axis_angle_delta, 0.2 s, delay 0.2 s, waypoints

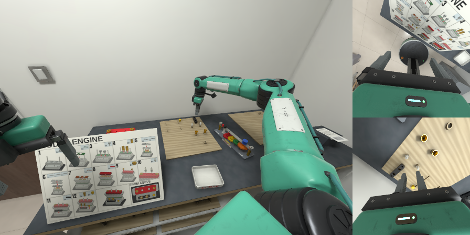R 656 -555 136, 0 2 -100, -58 81 1, 27. L 411 122 318, 0 0 -100, 0 -100 0, 110. Base. Head -32 33. Camera 130 -49 557, 71 -44 -55, -53 -85 0

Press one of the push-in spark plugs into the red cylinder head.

right position: -1.7 -2.9 -4.4; rotation: -0.41 0.65 -0.64 0.2
left position: 0.0 0.1 0.0; rotation: -0.69 -0.72 0.06 0.1
base: 0.0 0.0 0.0
head: -0.2 0.2
